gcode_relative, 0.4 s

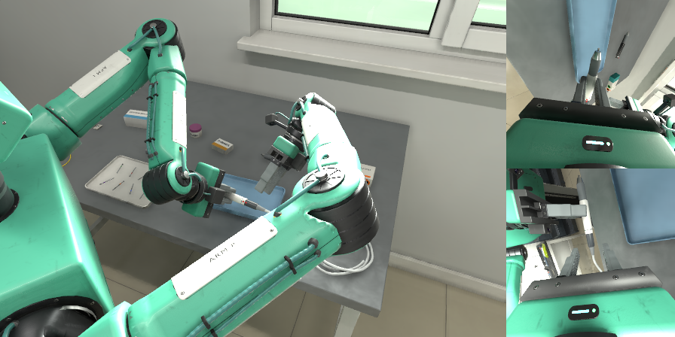R 527 22 140, -72 -11 -69, 62 34 -70, 46. L 455 72 111, 69 19 -70, 62 34 71, 17. Camera 201 -471 718, 39 65 -66, 85 -52 -1

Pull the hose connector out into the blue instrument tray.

T1 G91 G1 X-27.5 Y-5.8 Z-25.8 A0.2 B0.5 C-0.5 S45.7
T2 G91 G1 X0.0 Y0.0 Z0.0 A0.0 B0.0 C0.0 S0.0
